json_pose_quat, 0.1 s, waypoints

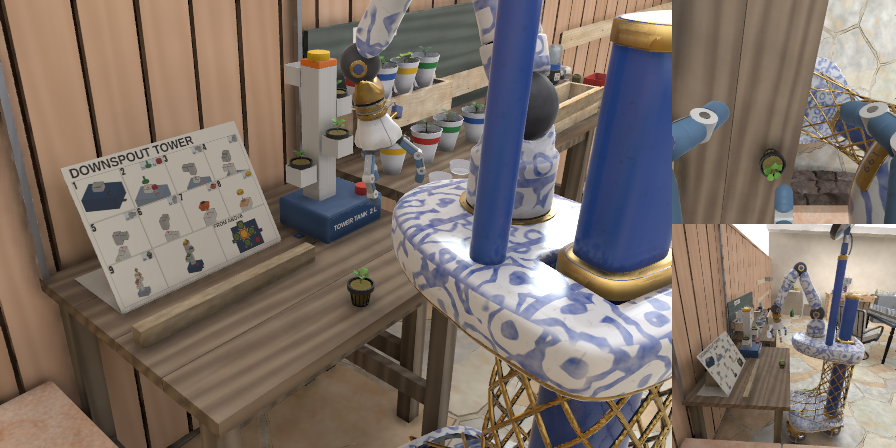R 332 54 216, -8 -25 -96, -100 3 7, 100, tips 0 -58 147, 50 29 146, -50 29 147. Base. Camera -640 733 710, 78 -44 -45, -49 -87 0
{"arm": {"position": [0.332, 0.054, 0.216], "rotation": [0.117, 0.693, -0.709, 0.065], "gripper": 0.100, "thumb": [0.000, -0.058, 0.147], "index": [0.050, 0.029, 0.146], "middle": [-0.050, 0.029, 0.147]}, "base": [0.000, 0.000, 0.000]}

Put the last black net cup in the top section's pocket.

{"arm": {"position": [0.292, 0.101, 0.162], "rotation": [0.146, 0.748, -0.643, 0.073], "index": [0.051, 0.030, 0.147], "middle": [-0.051, 0.029, 0.147]}, "base": [0.001, 0.000, 0.000]}
